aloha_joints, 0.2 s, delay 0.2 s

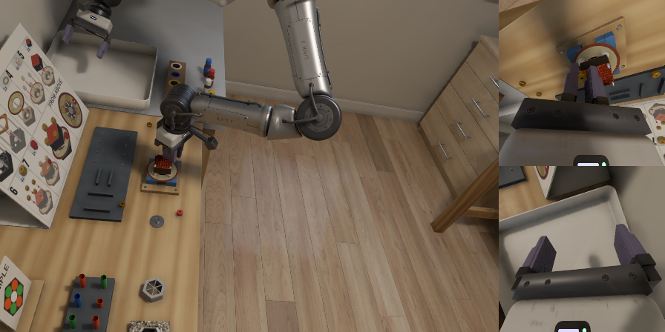R joints -62 -5 12 136 39 -33 123, 145 -257 927, 72 12 -68, 33 -92 19, 94. L joints 31 47 -81 121 38 -81 -17, 289 186 879, 0 0 -100, 100 -3 0, 14. Torso joints 587. Base. Camera 930 567 1657, -68 -18 -71, -47 85 23
[0.539, 0.820, -1.408, 2.107, 0.665, -1.406, -0.291, 0.15, -1.087, -0.090, 0.210, 2.375, 0.674, -0.573, 2.155, 1.00, 0.587, 0.000, 0.000, 0.000]

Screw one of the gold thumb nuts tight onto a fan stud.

[0.746, 0.823, -1.655, 2.106, 0.714, -1.311, -1.166, 0.11, -1.088, -0.090, 0.210, 2.375, 0.673, -0.574, 2.156, 1.00, 0.587, 0.000, 0.000, 0.000]
